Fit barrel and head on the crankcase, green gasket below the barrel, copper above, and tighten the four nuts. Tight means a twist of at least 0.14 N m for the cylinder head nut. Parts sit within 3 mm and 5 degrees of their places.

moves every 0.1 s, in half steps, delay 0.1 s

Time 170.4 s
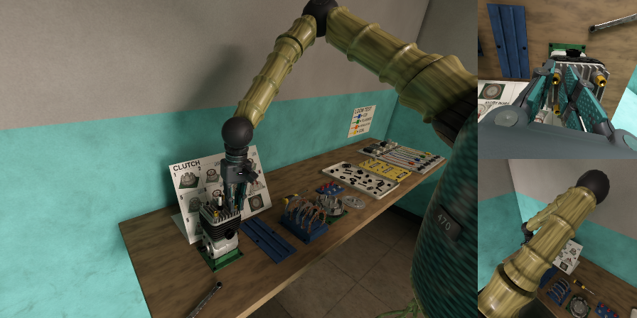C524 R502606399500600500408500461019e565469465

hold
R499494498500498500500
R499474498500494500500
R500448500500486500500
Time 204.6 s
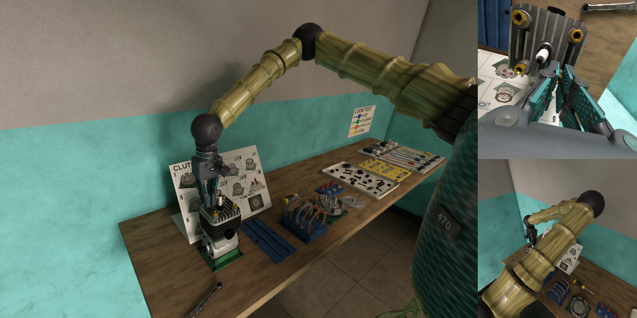C524 R481605403500600500409500459008e559485469

R497500497501602502500
R498500499501602502500
R498500499500588500500
R498500499500564500510
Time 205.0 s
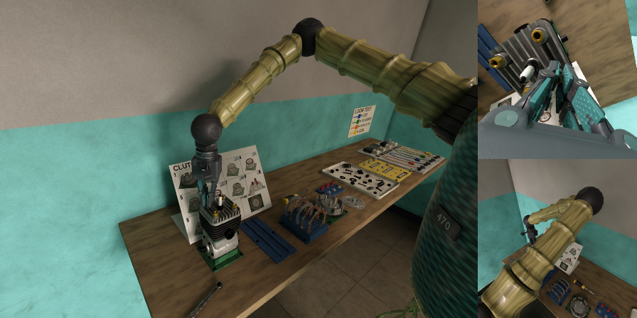C524 R481605403500600500403500525008e559483468

R498498499501538502500
R498498499500516500500
hold
hold
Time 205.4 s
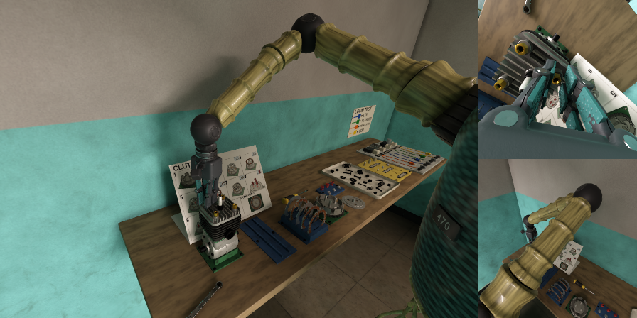C524 R480605403500600500416500554018e558481466

hold
hold
R499498498500492500500
R499496498500458500500
R502494499500420500500
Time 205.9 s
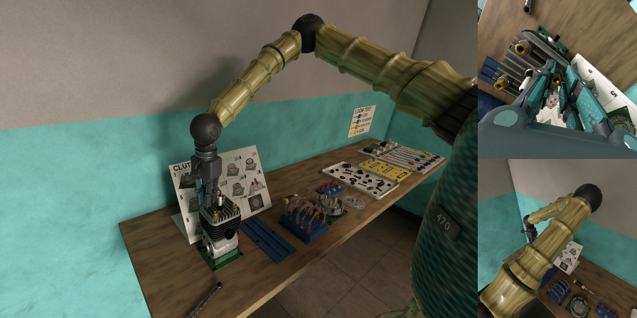C524 R480605403500600500412500548018e558482467

R502494499500404500500
R500492500500400500500e508520514
R499494498500398500500e508520514
R499498498500400500500
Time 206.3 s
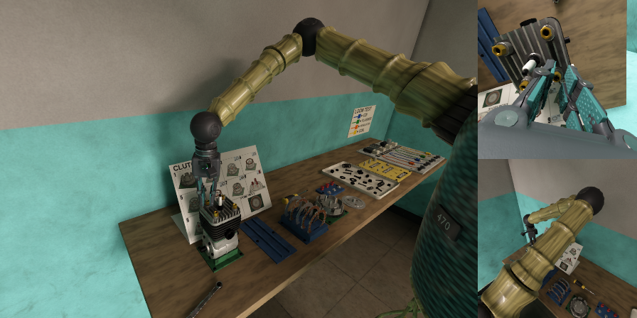C524 R480603403500600500403500478018e560485470

R500500500500400500500
R500500500500400500500
R499500498501400502500
R499500498501400502500
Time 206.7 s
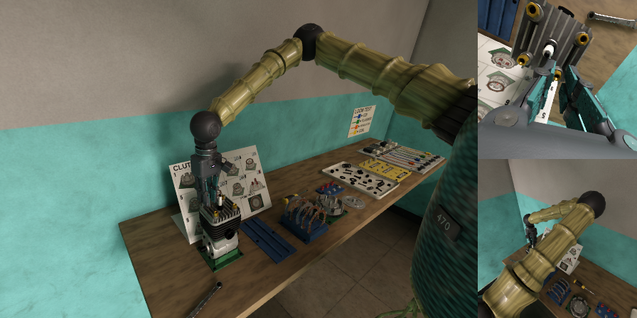C524 R480603403500600500446500416018e561488471

R502500499502402499500e505518511
R502498499502402499500
R499500498500400500500
R499500498500398500500
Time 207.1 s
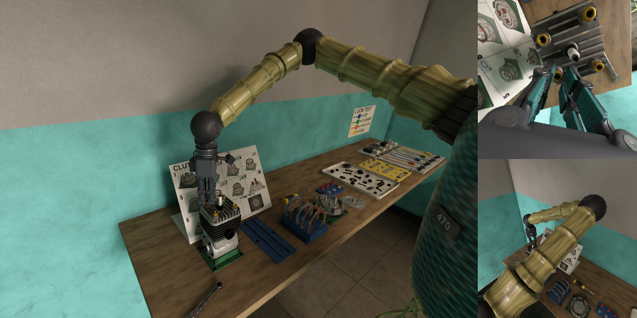C524 R480603403500600500519500402018e562491473

R499500498500400500500
R500498500502400499500
R500500500502400499500e502514506
R499500498500400500500
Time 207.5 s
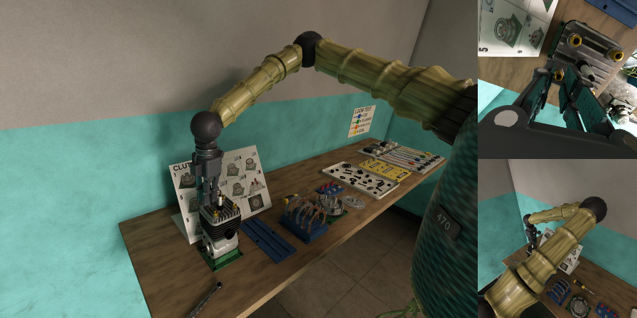C524 R480603403500600500582501442018e562493474

R499500498500400500500
R500498500500400500500
R502500499502398499500
R502500499502400499500e501512504
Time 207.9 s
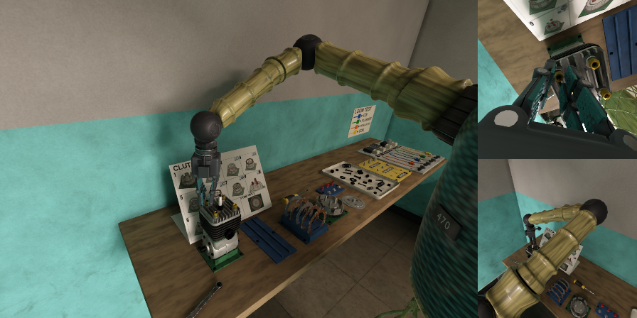C524 R480603403500600500599500515018e563495475

R499500498500400500500
R499500498500400500500
R499502498502400499500
R499504498502400499500
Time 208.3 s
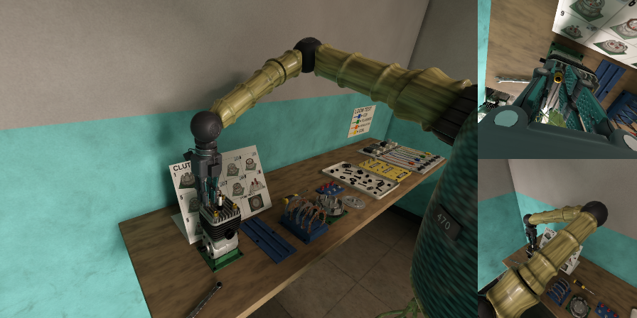C524 R480603403500600500561500580018e563497475

R499506498500414500500e501514504
R500508500500438500482
R502506499500464500500
R501502498500486500500
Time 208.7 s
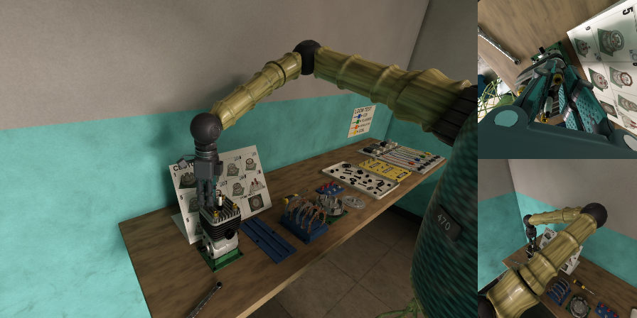C524 R480605403500600500511500599016e563499476

hold
R498500499
hold
hold
